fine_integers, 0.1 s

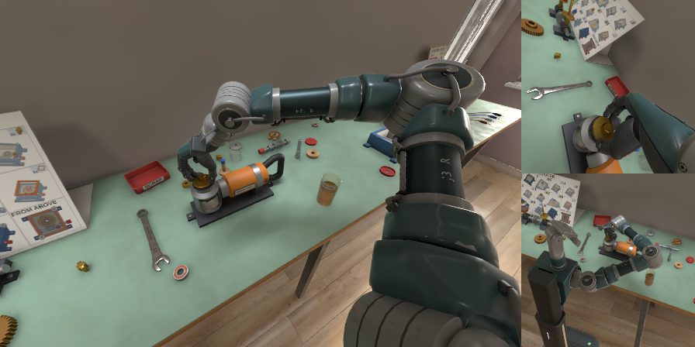R 514 -90 996, 0 0 -100, 74 67 0, 42, tips 15 18 124, 23 74 125, 6 74 125, -10 40 63, -21 39 57. Base. Head -30 42. Camera 125 -46 1335, 64 -37 -67, -50 -87 0
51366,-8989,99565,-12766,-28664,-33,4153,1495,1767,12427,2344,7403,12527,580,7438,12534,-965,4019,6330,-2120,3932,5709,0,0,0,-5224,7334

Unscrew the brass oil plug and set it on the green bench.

51334,-8994,99601,-13896,-28110,-37,4330,1516,1713,12416,2340,7493,12523,580,7522,12525,-971,4031,6317,-2097,3929,5699,-6,-19,0,-5211,7326
